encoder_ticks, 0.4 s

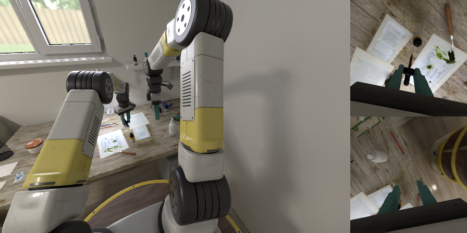R joints 11 20 13 102 -16 59 -67, 569 -199 269, 0 0 -100, -97 24 0, 44. L joints -24 60 -14 60 -4 56 45, 773 -25 140, 16 8 -98, -43 90 0, 27. Camera -53 -37 663, 77 -34 -54, -40 -92 0
2176,2280,2191,3212,1867,2717,1283,44,1770,2730,1886,2729,1998,2685,2555,27

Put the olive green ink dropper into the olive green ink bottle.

2180,2363,2269,3139,1811,2731,988,44,1804,2715,1925,2787,1918,2465,2344,0
